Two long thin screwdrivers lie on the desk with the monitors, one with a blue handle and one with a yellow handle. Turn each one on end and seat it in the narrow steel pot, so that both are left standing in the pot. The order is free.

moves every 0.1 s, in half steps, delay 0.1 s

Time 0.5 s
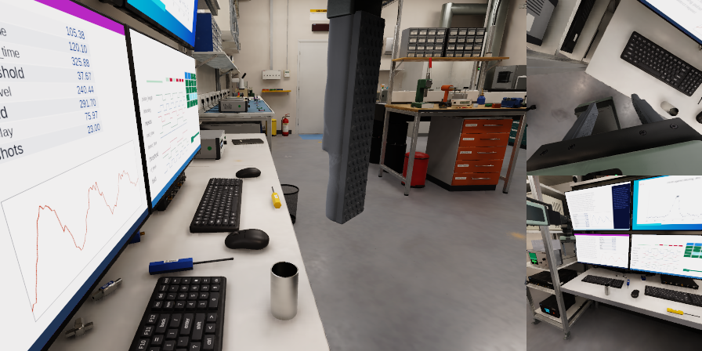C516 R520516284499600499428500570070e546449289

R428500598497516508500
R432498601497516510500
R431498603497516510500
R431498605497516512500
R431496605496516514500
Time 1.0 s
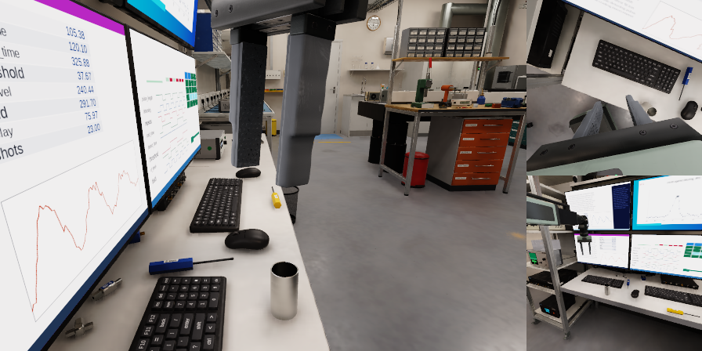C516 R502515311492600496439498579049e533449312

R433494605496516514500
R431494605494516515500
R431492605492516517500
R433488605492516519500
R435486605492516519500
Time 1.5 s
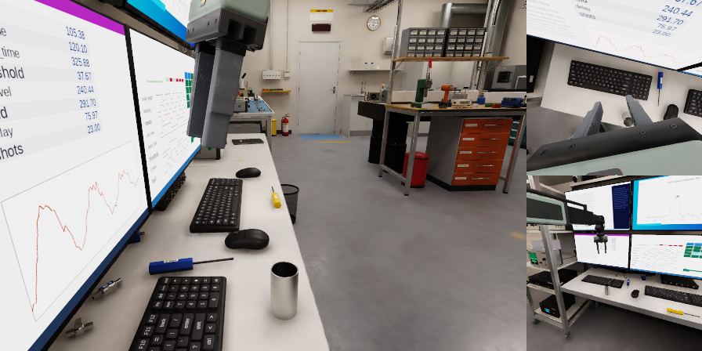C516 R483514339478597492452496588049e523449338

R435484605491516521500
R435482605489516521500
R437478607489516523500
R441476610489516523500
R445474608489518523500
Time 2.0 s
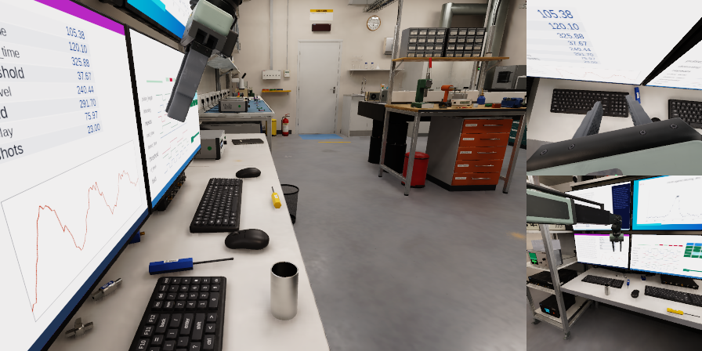C516 R466509368459590488466497594049e518449366

R452474599491516521500
R462476586494514517500
R474482567496510514500
R482486546497506510500
R491492525497504506500
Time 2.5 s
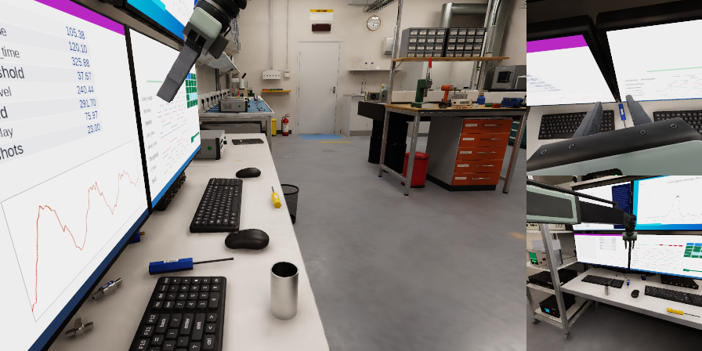C516 R456504390445582487477500597049e516449388

R497496508
hold
hold
hold
R500502500
R500508500e500508498
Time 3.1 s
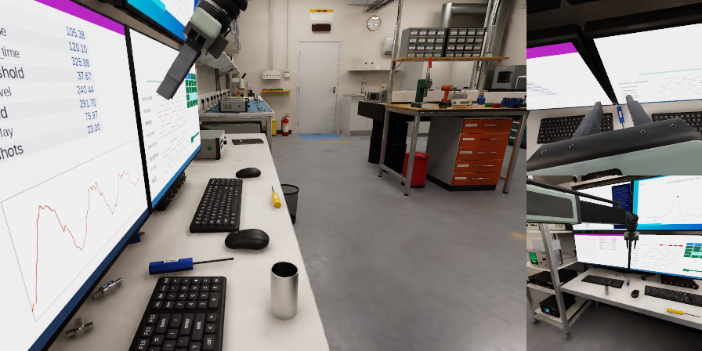C516 R455503392443581487479500598049e516449391

R500516500e500516498
R500524500e502526498
R500530500e500532498
R500538500e500538498
R500546500e498542498
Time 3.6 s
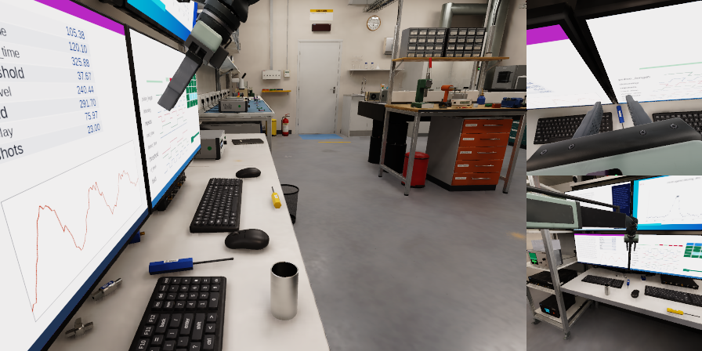C516 R455509392443581487479500598049e516453391

R500554500e494544497
R500556500e492546497
R500556500e494544497
R500552500e498544498
R500552500e498544498
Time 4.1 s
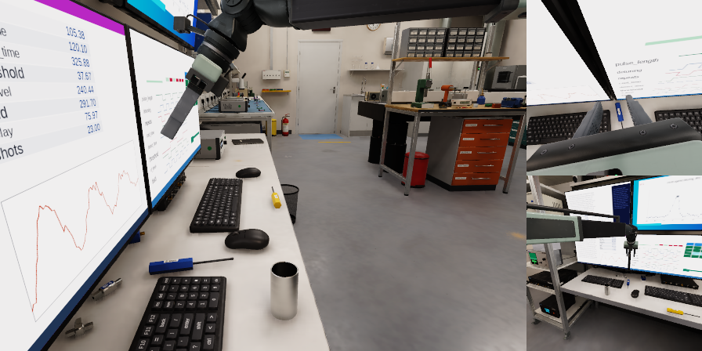C516 R455522392445582488479500598049e515466391

R500550500e500544498
R500554500500500504500e498544498
R500554500e498544498
R500552500e498544498
R500552500e500544498
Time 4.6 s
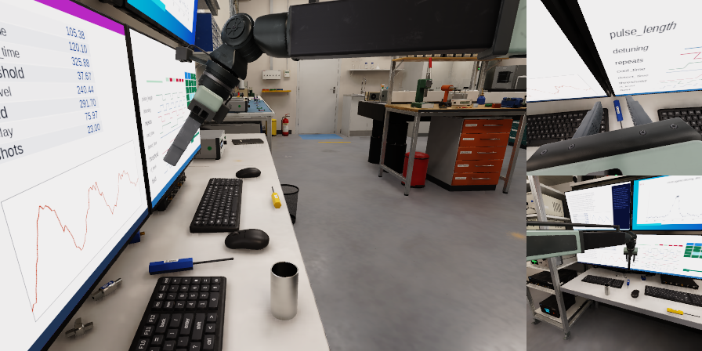C516 R455535392445582488479500598049e515478391

R500552500e498544498
R500550500e500544498
R500550500e500544498
R500552500e500544500
R500552500e498544498
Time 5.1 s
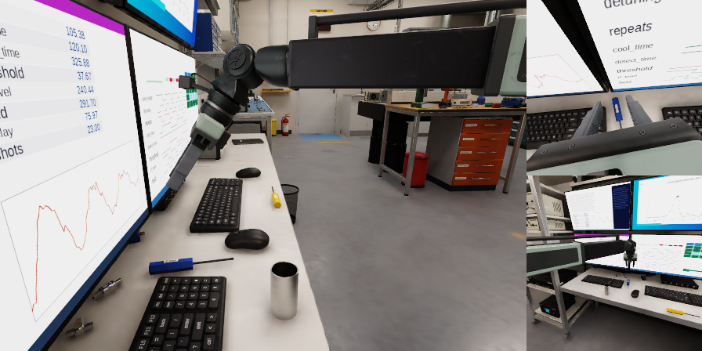C516 R455547392444582488479500598049e515491391

R500552500e500544498
R500550500e500544498
R500552500e498544498
R502552500e500544498
R500552500e498544498
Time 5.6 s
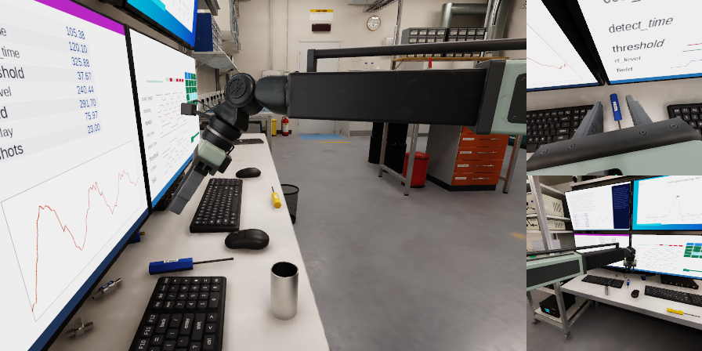C516 R455560393444582488479500598049e515503391

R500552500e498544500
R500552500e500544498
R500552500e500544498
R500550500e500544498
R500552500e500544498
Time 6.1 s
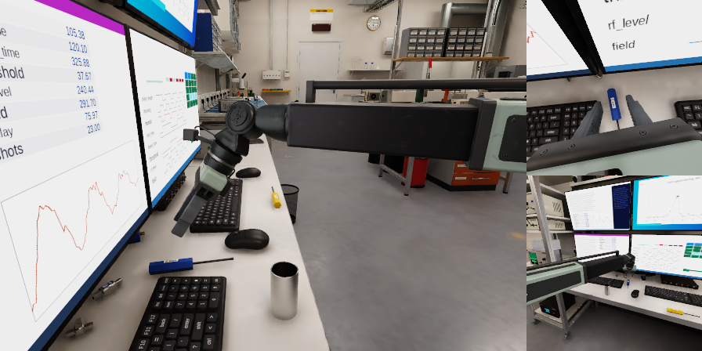C516 R455572393444582488479500598049e515516391

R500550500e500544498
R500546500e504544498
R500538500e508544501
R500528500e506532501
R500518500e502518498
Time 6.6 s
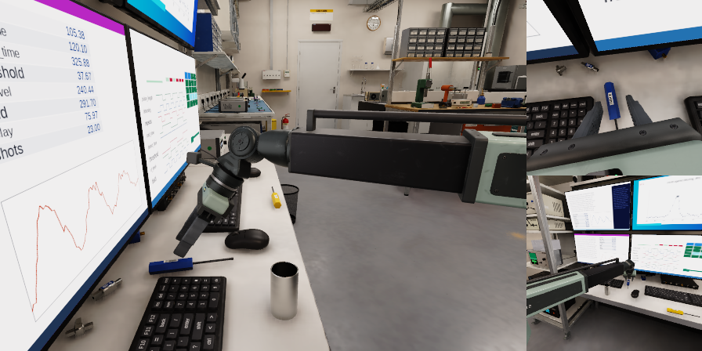C516 R455583392443581487479500598049e516528391

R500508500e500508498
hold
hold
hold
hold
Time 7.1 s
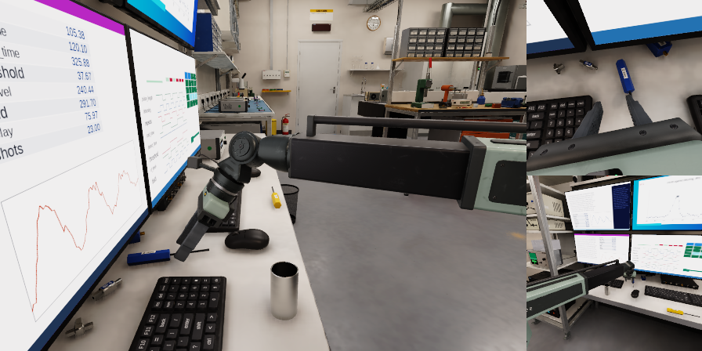C516 R455585392443581487479500598049e516531391

hold
R500498516500498500500
R500498534500496502500
R500498550500496502500
R502498555500496502500
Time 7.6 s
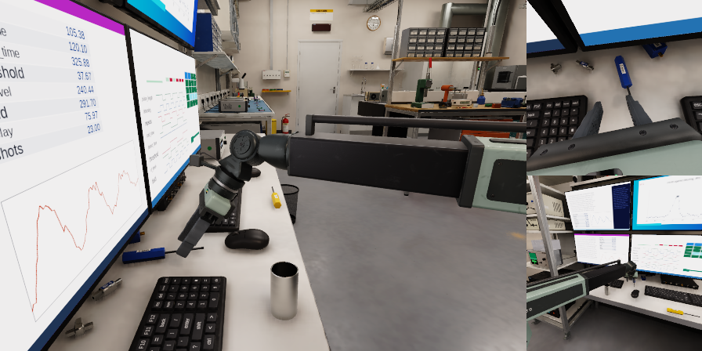C516 R455585397443581486477500597049e516530394

R503498545500496502500
R502498531500496502500
R500498514
hold
hold
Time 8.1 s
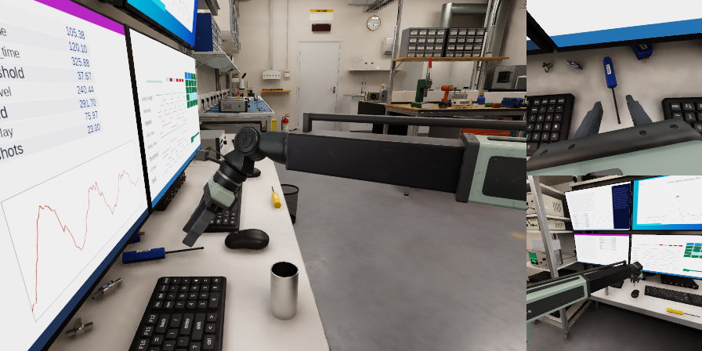C516 R456584406442580484474500597049e516530404

R500504500500500496500
R502512500503500492500
R504518500504500486500
R504522500504502482500
R502524500506502481500
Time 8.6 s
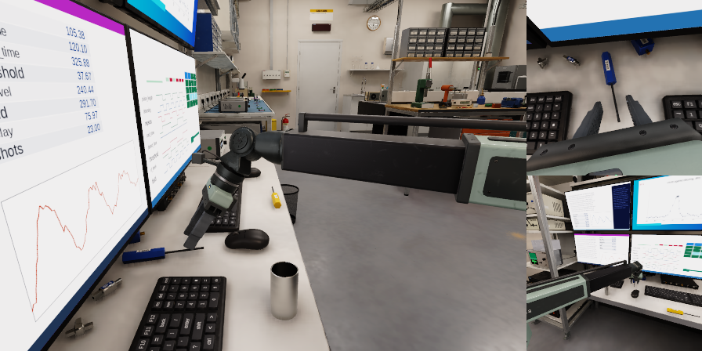C516 R456587406448584486474500597049e514530404

R500524500506500481500
R500520500504500482500
R500516502504500484500
R500510500503500488500
R500506498503500492500
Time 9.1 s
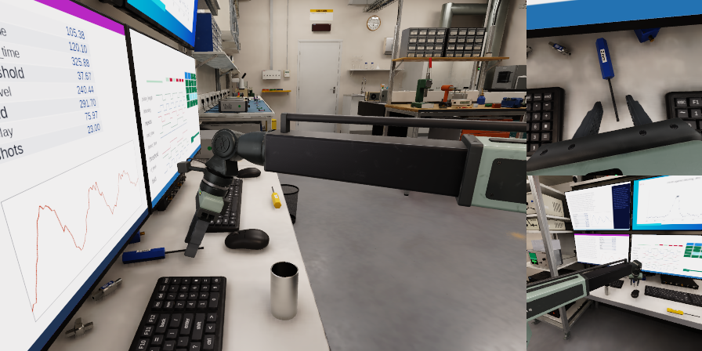C516 R456592406463592490475500597049e504530402

hold
R500500500
hold
R500500500500500500460
R500500500500500500460
R500500500500500500460
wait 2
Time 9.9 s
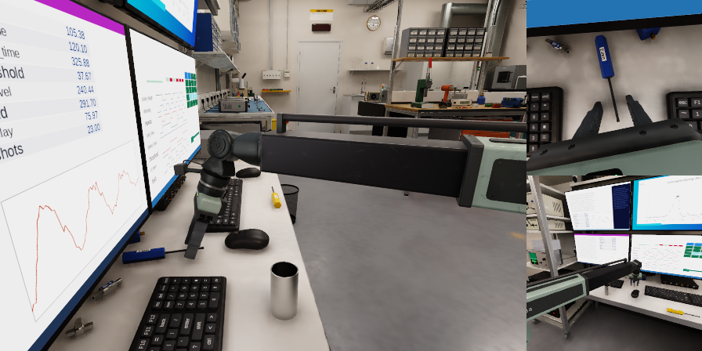C516 R456593406464593491475500597049e503530401

R500500500500500500469
hold
hold
hold
hold
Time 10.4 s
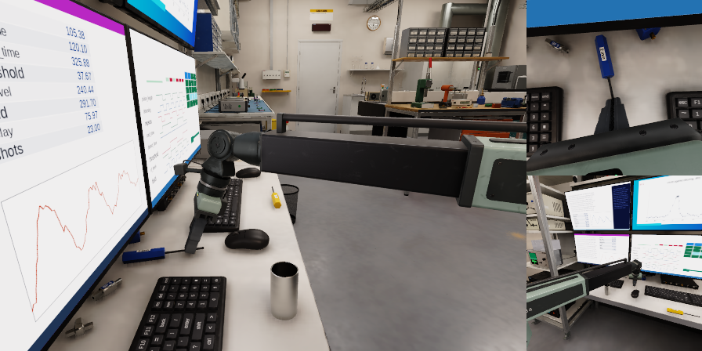C516 R456593406464593491475500597004e503530401

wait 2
R504498497498502502500
R509496493498504504500
R517494490499508506500
R524492487499512508500
R530494481499514506500
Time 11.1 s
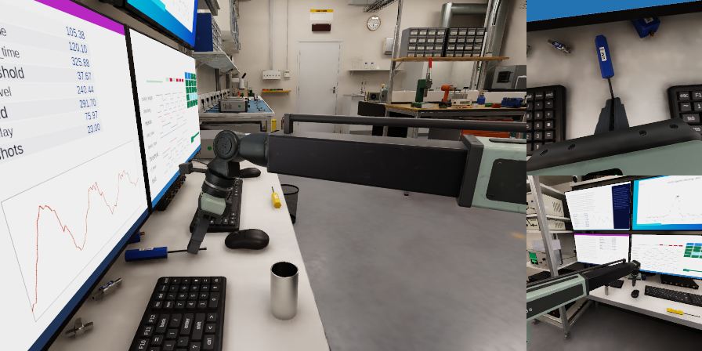C516 R460592404460591492481500598004e509530398

R535494480500514504500
R537496480500516502500
R537498480498518502500
R537502478498518500500
R539504476500518498500
